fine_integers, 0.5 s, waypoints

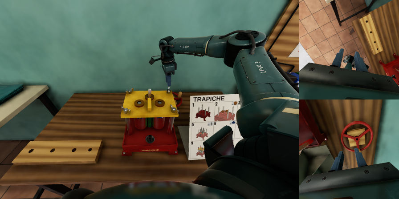R 529 -440 208, -7 -12 -99, 89 -46 -1, 34. L 334 342 356, 25 8 -96, 34 -94 1, 34. Base. Head -32 40. Camera 102 -45 545, 66 -40 -64, -53 -85 0
52895,-43993,20764,26205,16051,-1920,3442,33401,34164,35592,-30288,-5341,-4117,3399,0,0,0,-5530,6918

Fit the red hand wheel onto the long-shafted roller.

53936,-51179,13324,26171,15578,-2343,3442,33376,34191,35530,-30287,-5344,-4106,3399,0,-2,0,-5530,6918
